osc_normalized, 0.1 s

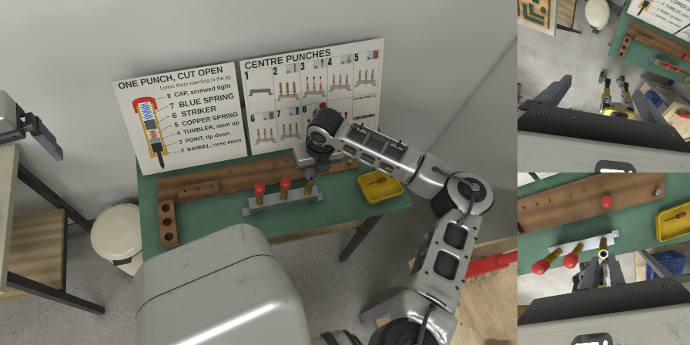R 478 -278 180, 0 -1 -100, -11 -99 1, 18. L 472 254 540, 0 0 -100, 0 -100 0, 110. Base. Camera 102 -10 1024, 44 -14 -89, -31 -95 0

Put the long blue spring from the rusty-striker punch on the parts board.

[0.000, 0.000, 0.000, 0.000, 0.000, 0.000, 0.68, 0.000, 0.000, 0.000, 0.000, 0.000, 0.000, -1.00, 0.000, 0.000, 0.000]
